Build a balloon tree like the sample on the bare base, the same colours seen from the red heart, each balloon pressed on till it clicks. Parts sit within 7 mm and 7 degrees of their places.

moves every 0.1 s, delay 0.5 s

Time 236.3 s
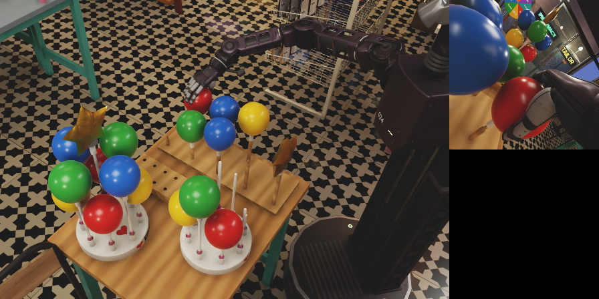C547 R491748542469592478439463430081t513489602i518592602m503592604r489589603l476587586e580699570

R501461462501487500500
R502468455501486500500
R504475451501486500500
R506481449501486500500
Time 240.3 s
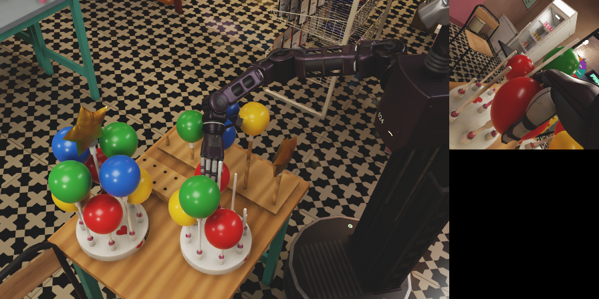C547 R504741449490593465507466406081t513487602i518593602m503594604r489590602l476586587e555701528

R502513500
R501511500e501503498
R501514499
R500516499
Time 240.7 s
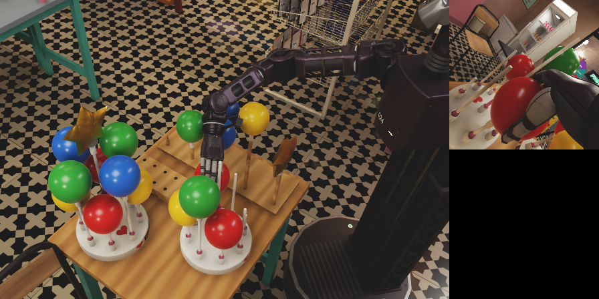C547 R504741449490593465507466406081t513487602i518593602m503594604r489590602l476586587e555702528

R500517499500500499500t500510502i498491503m502490502r502491502l500501499
R500516500t502514503i500490504m500490502r501495501
Rl501501499
R500515500r501496501l501502499
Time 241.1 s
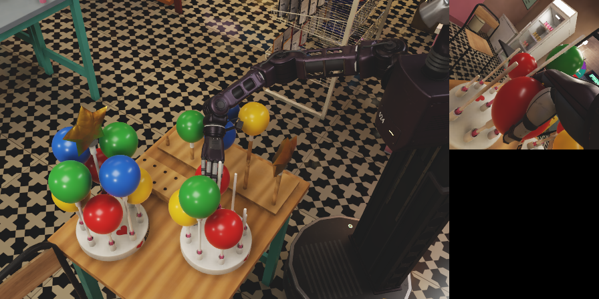C547 R505744450489593465507465406081t511488602i517594601m503595604r489591602l476586587e556703528

hold
hold
R502507500500500500500r501497501l501498501
R504501499498500501500
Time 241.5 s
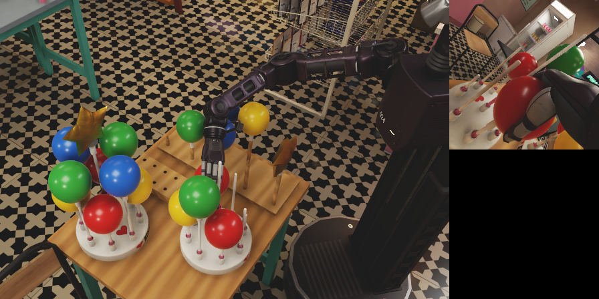C547 R505745449489592463507463407081t512489602i518596601m503596603r489593601l476588586e556705527

R503496499
R502491499i499491503m502492502l500501499
R502489499
R502490499
